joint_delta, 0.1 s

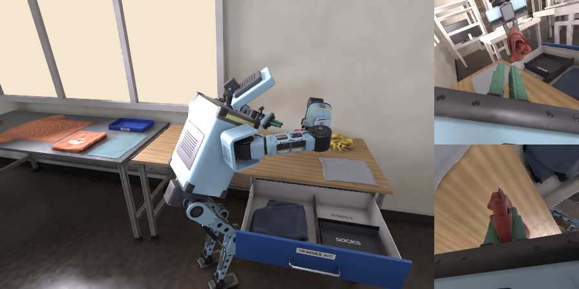R joints 125 32 -82 88 103 -102 123, 529 -156 413, -9 6 -99, -90 -43 6, 13. L joints 108 55 -90 124 -153 0 -156, 491 37 439, 35 -93 -5, -81 -28 -51, 9. Torso joints 395. Base. Camera -472 -1144 1031, 36 82 -44, 91 -42 -3

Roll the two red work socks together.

R495541485516497491455494 L488499503497497498496501 T504 B500500500
